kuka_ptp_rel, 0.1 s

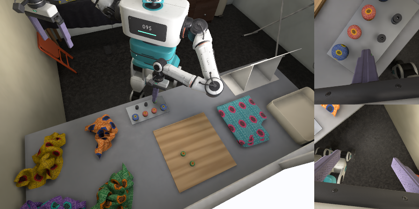R joints -12 131 32 96 -48 98 -155, 385 -356 424, 0 0 -100, 0 -100 0, 128. L joints 66 35 -99 137 -134 93 102, 297 106 53, 24 -1 -97, -3 -100 0, 0. Torso joints 382. Base. Camera 858 283 954, -50 -14 -85, -34 94 5

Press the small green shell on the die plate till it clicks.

R: PTP_REL {A1 -0.14, A2 0.08, A3 0.02, A4 -0.11, A5 0.02, A6 -0.03, A7 -0.05}
L: PTP_REL {A1 -0.41, A2 0.06, A3 -0.39, A4 -0.45, A5 -0.66, A6 -0.46, A7 -0.20}
L: GRIP(0.4)
